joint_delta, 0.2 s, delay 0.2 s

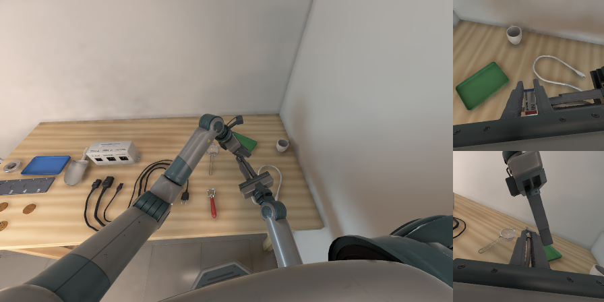R joints -20 -3 0 120 33 -19 136, 551 -187 134, 98 16 -8, 17 -97 15, 11. L joints 40 -8 -44 80 -135 84 -26, 589 -228 132, 3 -59 -81, -98 -17 9, 24. Torso joints 877. Camera 128 -20 747, 62 -15 -77, -24 -97 0

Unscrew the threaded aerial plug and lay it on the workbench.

R504582432502231532195489 L500500500500500501501476
